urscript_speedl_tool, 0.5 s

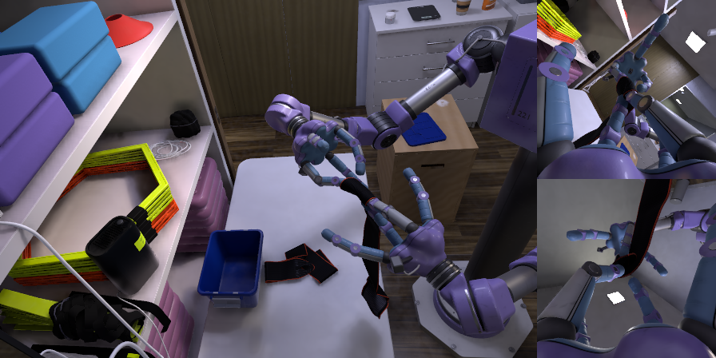R 103 583 584, 53 13 -83, 76 -50 41, 18, tips 0 -19 179, 146 0 157, 0 19 179, -146 0 157. L 131 607 516, -54 -18 83, -4 -97 -23, 0, tips 0 9 183, 115 0 177, 0 -8 183, -116 0 177. Camera 1140, -10 69 71, 99 15 0

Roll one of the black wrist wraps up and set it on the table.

speedl(in_tool([0.000, 0.000, 0.000, 0.00, 0.00, 0.00]), a=5) # right
rq_move(232) # right
set_thumb([0.000, 0.000, 0.000]) # right
set_index([0.000, 0.000, 0.000]) # right
set_middle([0.000, 0.000, 0.000]) # right
set_ring([0.000, 0.000, 0.000]) # right
speedl(in_tool([0.000, 0.000, 0.000, 0.00, 0.00, 0.00]), a=5) # left
rq_move(255) # left
set_thumb([0.000, 0.000, 0.000]) # left
set_index([0.000, 0.000, 0.000]) # left
set_middle([0.000, 0.000, 0.000]) # left
set_ring([0.000, 0.000, 0.000]) # left
